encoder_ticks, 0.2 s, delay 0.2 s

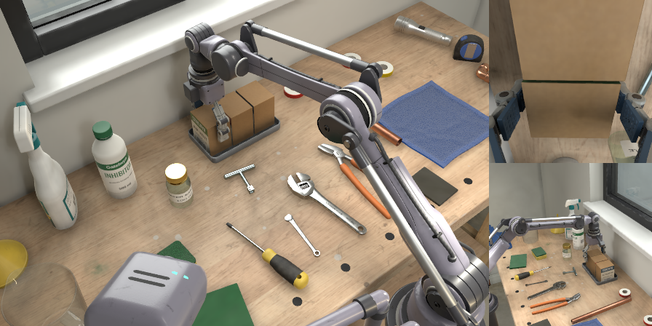R joints -6 51 101 0 90 -84, 622 61 942, 0 0 -100, -100 1 0, 88. Camera -151 469 1768, 57 -36 -74, -58 -82 -4
1984,2632,3200,2048,3074,1091,88

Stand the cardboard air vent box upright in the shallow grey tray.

1984,2629,3189,2048,3075,1091,101
